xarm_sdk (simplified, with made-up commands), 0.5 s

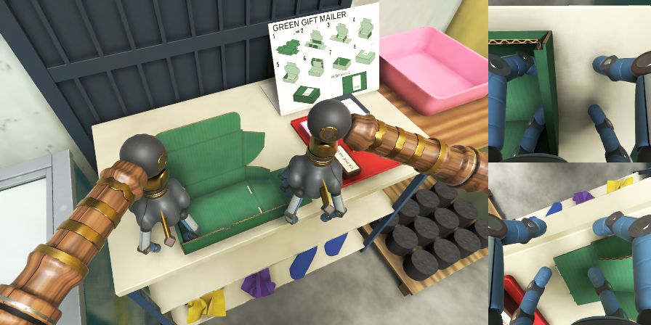R 606 -190 863, -6 3 -100, 96 28 -5, 89, tips 0 -55 178, 54 0 179, 0 54 178, -54 0 179. L 747 146 843, 1 5 -100, -59 81 4, 88, tips 0 55 179, 53 -3 178, 1 -53 178, -55 0 179. Base. Camera 362 152 1530, 53 -32 -78, -53 -85 0
right.set_servo_cartesian([605.6, -190.4, 863.1, -177.1, -2.5, 106.0])
right.set_gripper_position(388)
right.move_thumb(0.0, -54.5, 178.4)
right.move_index(54.4, 0.2, 179.0)
right.move_middle(0.1, 54.4, 178.5)
right.move_ring(-54.0, 0.2, 178.8)
left.set_servo_cartesian([746.7, 146.0, 842.6, 177.8, 2.1, -143.9])
left.set_gripper_position(383)
left.move_thumb(0.0, 54.6, 179.0)
left.move_index(52.7, -2.8, 178.3)
left.move_middle(0.9, -53.0, 178.2)
left.move_ring(-54.9, 0.2, 178.7)
base.move(0.0, 0.0, 0.0)

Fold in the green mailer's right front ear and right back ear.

right.set_servo_cartesian([637.7, -189.4, 845.6, -179.4, -2.8, 106.8])
right.set_gripper_position(389)
right.move_thumb(0.0, -54.7, 177.8)
right.move_index(55.2, 0.2, 178.8)
right.move_middle(0.1, 54.7, 178.3)
right.move_ring(-54.4, 0.2, 178.9)
left.set_servo_cartesian([746.2, 147.2, 830.2, 176.5, 3.6, -144.0])
left.set_gripper_position(441)
left.move_thumb(0.0, 54.9, 178.9)
left.move_index(60.7, 4.5, 180.6)
left.move_middle(-2.1, -66.7, 181.7)
left.move_ring(-54.7, 0.2, 178.7)
base.move(-0.1, 0.0, 0.0)
